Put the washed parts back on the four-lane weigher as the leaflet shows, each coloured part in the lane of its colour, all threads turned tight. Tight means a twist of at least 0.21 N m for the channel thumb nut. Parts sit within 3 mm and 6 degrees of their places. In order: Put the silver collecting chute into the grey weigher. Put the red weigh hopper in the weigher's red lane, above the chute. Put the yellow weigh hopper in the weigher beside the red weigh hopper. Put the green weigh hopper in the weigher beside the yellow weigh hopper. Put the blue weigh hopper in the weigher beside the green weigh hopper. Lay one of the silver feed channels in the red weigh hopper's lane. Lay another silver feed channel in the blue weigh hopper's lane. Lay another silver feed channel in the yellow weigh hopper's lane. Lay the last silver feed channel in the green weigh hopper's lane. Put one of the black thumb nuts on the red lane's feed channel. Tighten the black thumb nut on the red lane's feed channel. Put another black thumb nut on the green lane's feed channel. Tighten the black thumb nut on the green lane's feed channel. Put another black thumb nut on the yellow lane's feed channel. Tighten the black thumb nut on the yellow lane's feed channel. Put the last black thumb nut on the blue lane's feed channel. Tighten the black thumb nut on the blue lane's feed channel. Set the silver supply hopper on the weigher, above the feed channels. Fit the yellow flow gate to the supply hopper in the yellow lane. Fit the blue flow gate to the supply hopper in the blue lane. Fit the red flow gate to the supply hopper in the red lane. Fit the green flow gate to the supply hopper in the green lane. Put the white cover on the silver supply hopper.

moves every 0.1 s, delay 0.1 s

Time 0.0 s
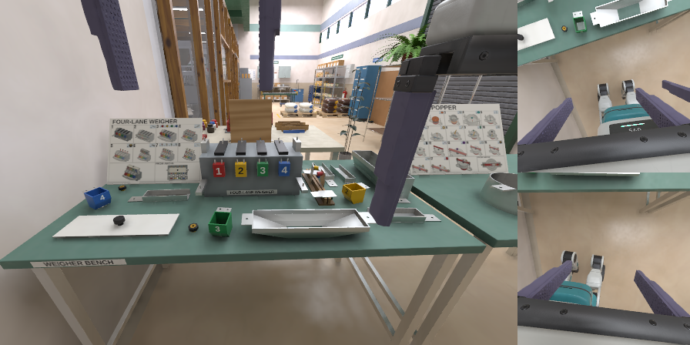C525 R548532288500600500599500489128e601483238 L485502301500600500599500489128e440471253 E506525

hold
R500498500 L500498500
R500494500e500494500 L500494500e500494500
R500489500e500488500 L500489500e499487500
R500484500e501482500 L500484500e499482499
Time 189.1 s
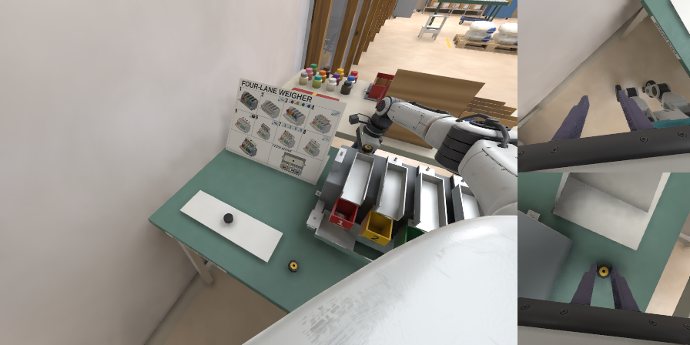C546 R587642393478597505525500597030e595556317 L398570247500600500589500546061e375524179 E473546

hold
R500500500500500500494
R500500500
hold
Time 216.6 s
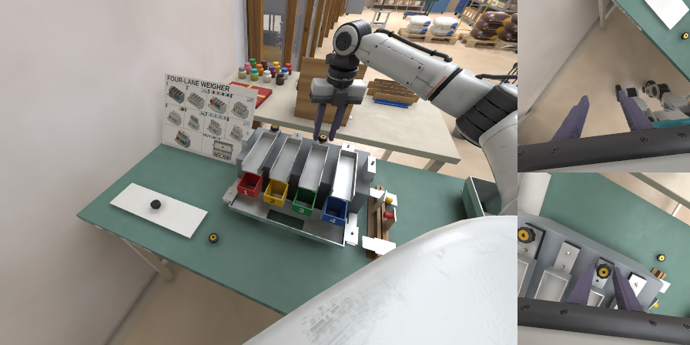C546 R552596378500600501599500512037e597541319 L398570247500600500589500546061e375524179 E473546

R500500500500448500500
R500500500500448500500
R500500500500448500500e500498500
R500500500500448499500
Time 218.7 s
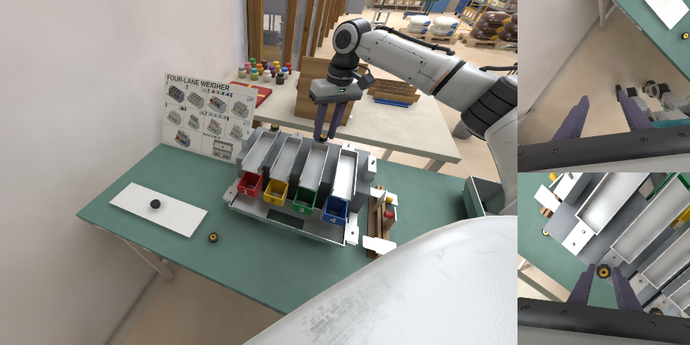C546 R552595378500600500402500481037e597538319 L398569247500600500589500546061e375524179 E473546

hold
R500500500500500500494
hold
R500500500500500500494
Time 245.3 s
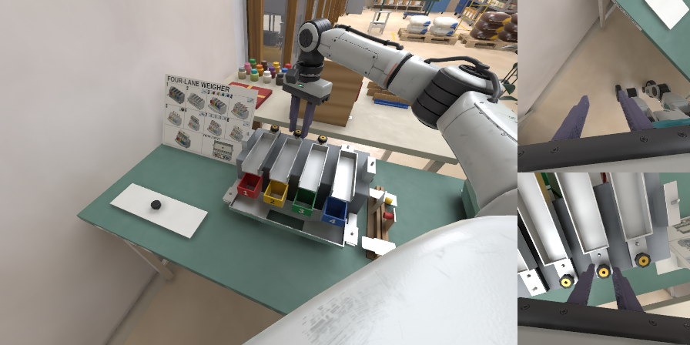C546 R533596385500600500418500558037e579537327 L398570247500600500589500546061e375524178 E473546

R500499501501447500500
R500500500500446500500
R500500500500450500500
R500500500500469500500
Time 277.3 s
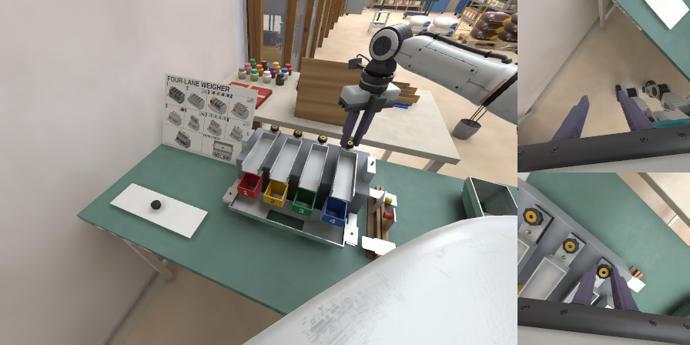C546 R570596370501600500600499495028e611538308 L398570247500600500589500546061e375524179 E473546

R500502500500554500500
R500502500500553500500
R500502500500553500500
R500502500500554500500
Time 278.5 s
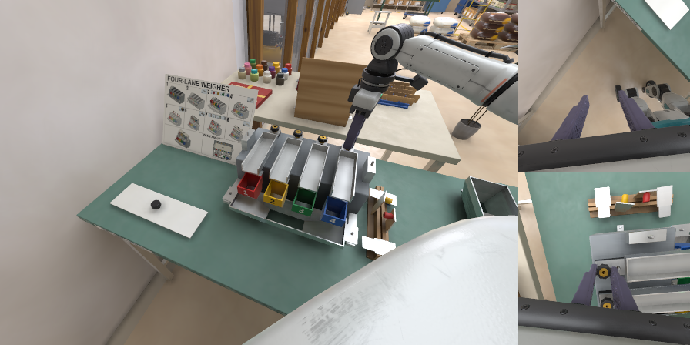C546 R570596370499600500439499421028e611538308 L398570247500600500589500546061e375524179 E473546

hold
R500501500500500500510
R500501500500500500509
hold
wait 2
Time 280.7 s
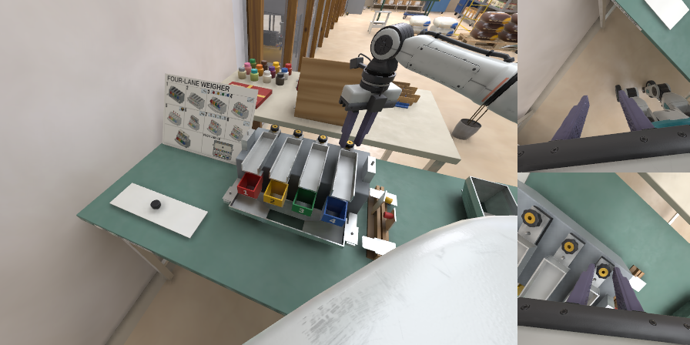C546 R570596370500600500595500533037e611538308 L398570247500600500589500546061e375524179 E473546

R500500501500448499500e501497500
R500500500500448500500
R500500500500448500500
R500500500500448500500
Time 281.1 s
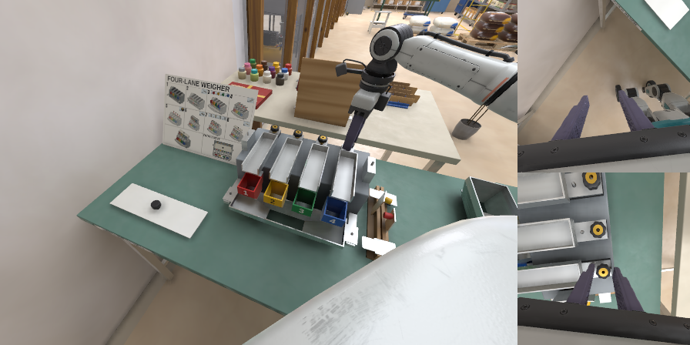C546 R570596370501600500544499590037e611537308 L398570247500600500589500546061e375524179 E473546

R500500500500448500500
R500500500500449500500
R500500500500449500500
R500500500500448500500
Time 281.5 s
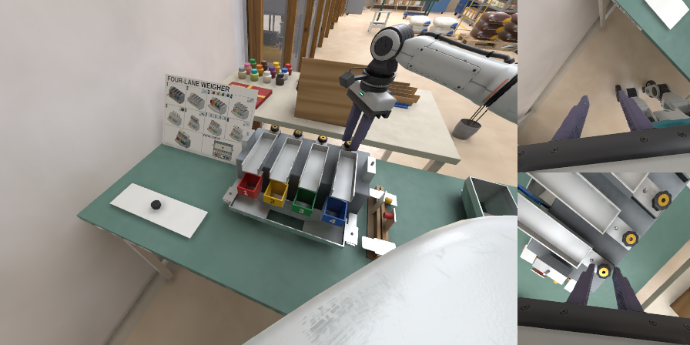C546 R570596370500600501468500595037e611538308 L398570247500600500589500546061e375525179 E473546

R500500500500448500500e501498500
R500500500500448500500
R500500500500448500500
R500500500500448500500
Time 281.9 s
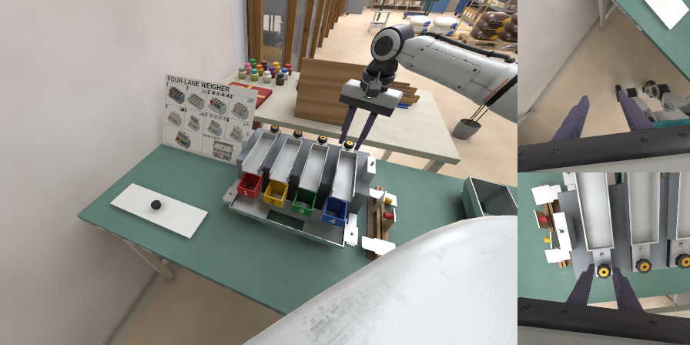C546 R570596370500600500410500544037e611538308 L398570247500600500589500546061e375525179 E473546

R499500500500448500500
R499500500500460500500
R500500500500481500500
hold
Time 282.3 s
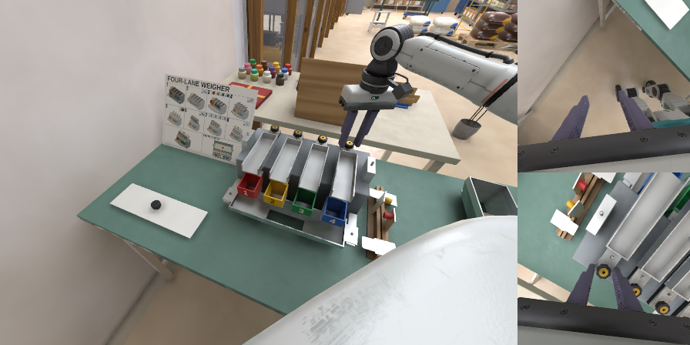C546 R570596370500600500401500490037e611538308 L398570247500600500589500546061e375525179 E473546

hold
hold
R500500500500500500494
hold
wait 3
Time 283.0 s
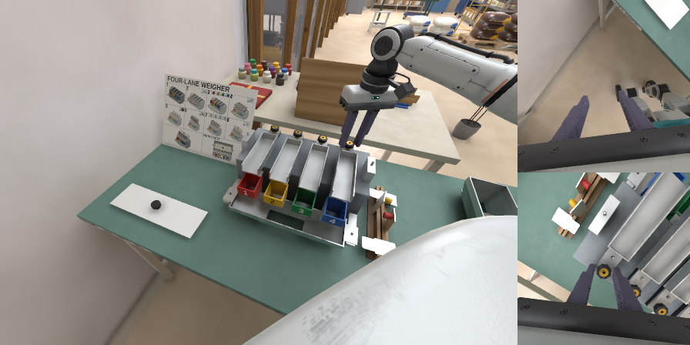C546 R570596370500600500401500490031e611538308 L398570247500600500589500546061e375525179 E473546

R500500500500500500494
hold
hold
R500501500500512500494
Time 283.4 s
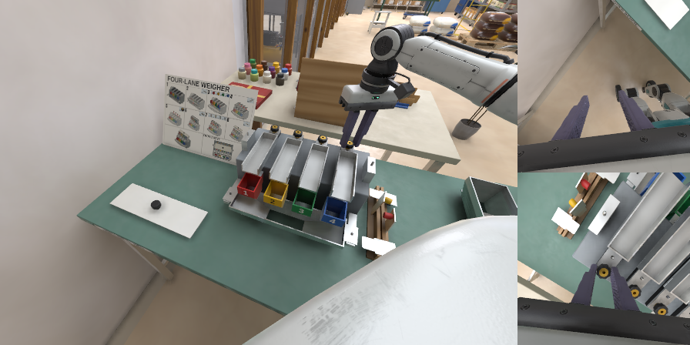C546 R570596370500600500401500490029e611538308 L398570247500600500589500546061e375525179 E473546

R500501500500532500500e502497499
R500501500500547500500
R500501500500551500500
R500501500500552500500
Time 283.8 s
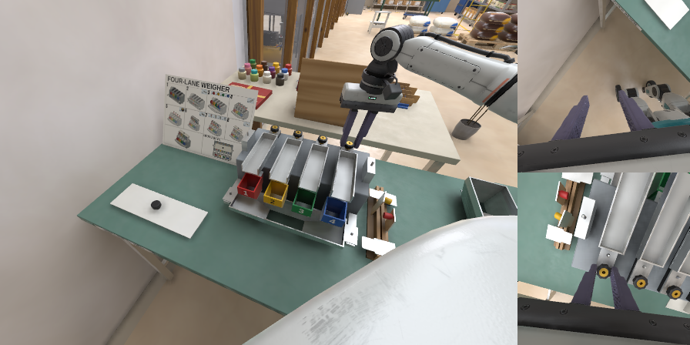C546 R570596370500600500408500540029e611538308 L398571247500600500589500546061e375525179 E473546

R500501500500552500500
R500501500500552500500
R500501500500552500500
R500501500500552500500e501498500
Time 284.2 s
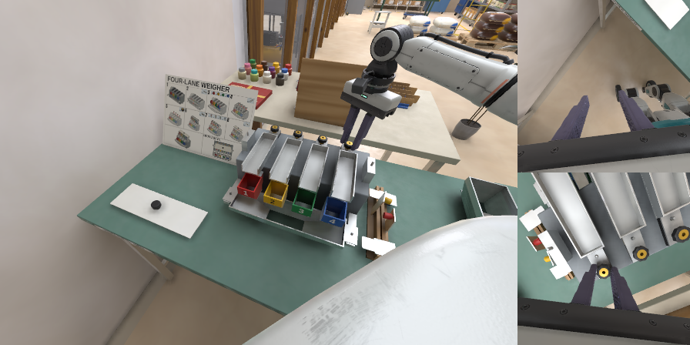C546 R570596370500600500463500593029e611538308 L398571247500600500589500546061e375525179 E473546

R500501500500552500500
R500501500500552500500
R501501500500552500500
R501501500500552500500
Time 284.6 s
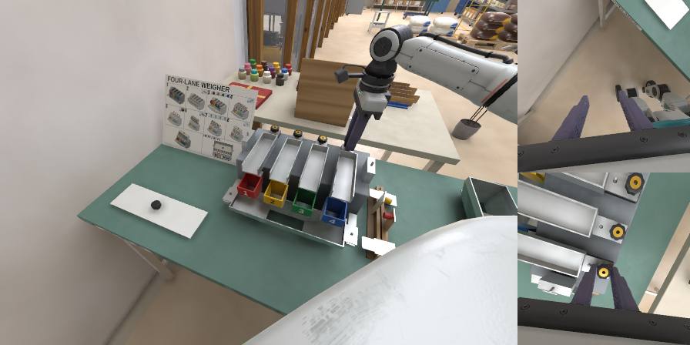C546 R570596370500600500540500592029e611538308 L398571247500600500589500546061e375525179 E473546

R501501500500552500500
R500501500500552500500
R500501500500552500500e500497500 Le500501500
R500501500500552500500
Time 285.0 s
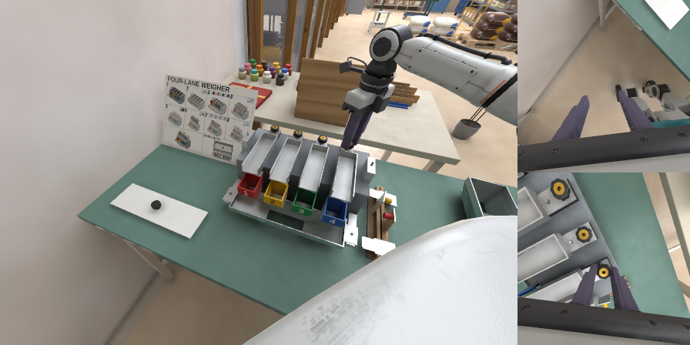C546 R570596370501600500593500537029e611538308 L398571247500600500589500546061e375525179 E473546

R501501500500552500500
R501501500500552500500
R500501500500552500500
R500501500500552500500
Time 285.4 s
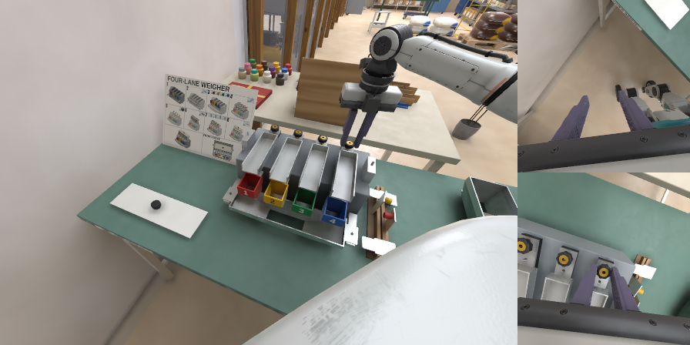C546 R570596370500600500592500461029e611538308 L398570247500600500589500546061e375525179 E473546

R500501500500552500500
R500501500500552500500e501498500
R500501500500552500500
R500501500500552500500
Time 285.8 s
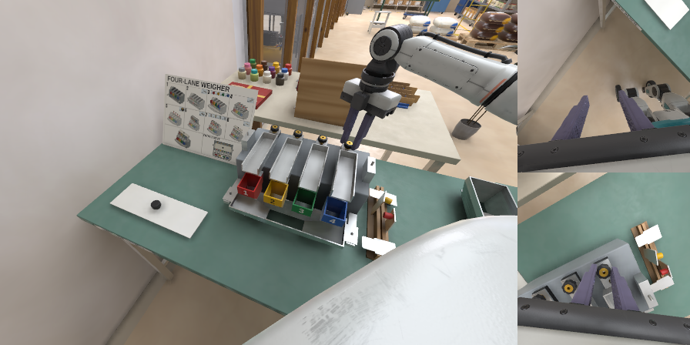C546 R570596370500600499537499407029e611538308 L398570247500600500589500546061e375525179 E473546

R500501500500551500500
R500501500500551500500
R500501500500552500500
R500501500500541500500
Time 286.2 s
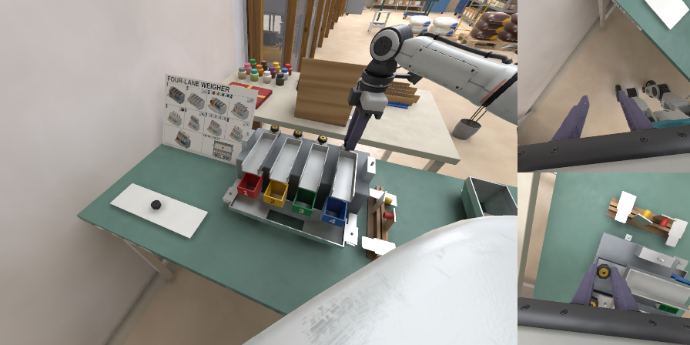C546 R570596370500600500462500408029e611538308 L398571247500600500589500546061e375525179 E473546

R500501500500520500500
hold
hold
R500501500500499500510
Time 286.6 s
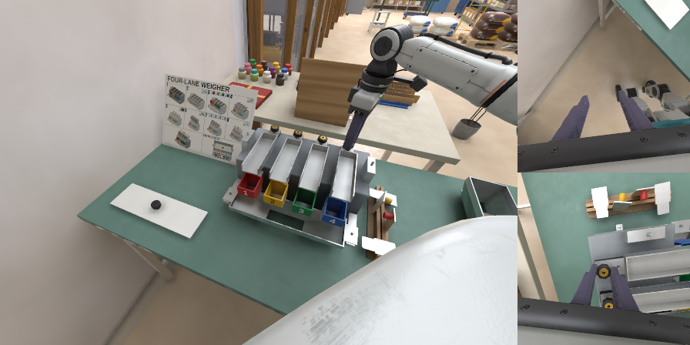C546 R570596370500600500438500422029e611539308 L398570247500600500589500546061e375525179 E473546

R500501500500499500508
hold
hold
R500499500500496500500
R500499500500478500500e501497500
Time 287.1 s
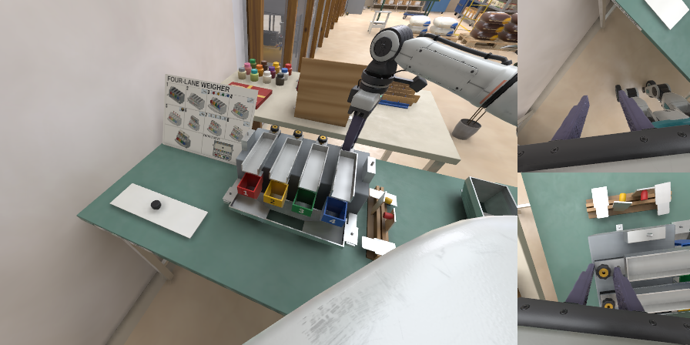C546 R570597370500600500439499421039e611539308 L398570247500600500589500546061e375525179 E473546

R500499500500459500500
R500500500500450500500
R500500500500448500500
R500500500500448500500
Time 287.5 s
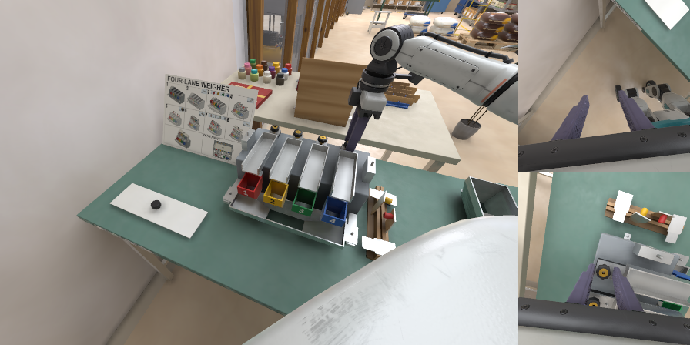C546 R570596370500600499495499400037e611538308 L398570247500600500589500546061e375525179 E473546

R500500500500448500500
R500500500500448500500e500498501
R500500501500448500500
R500500501500448500500
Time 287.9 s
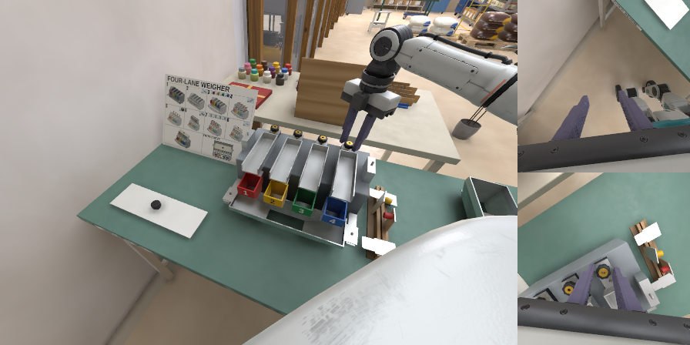C546 R570596370500600500567500426037e611538308 L398570247500600500589500546061e375524179 E473546

R500500500500448500500
R500500500500448500500
R501500500500448499500
R500500500500448499500e500497500 Le500501500
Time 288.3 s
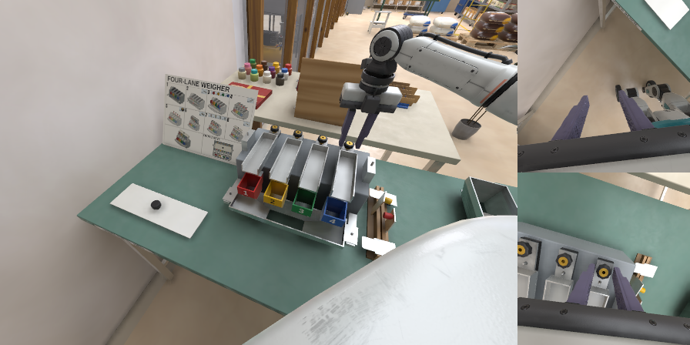C546 R570596370500600500600500495037e611538308 L398571247500600500589500546061e375525179 E473546

R500500500500448500500
R500500500500448500500
R500500500500448500500
R500500500500448500500
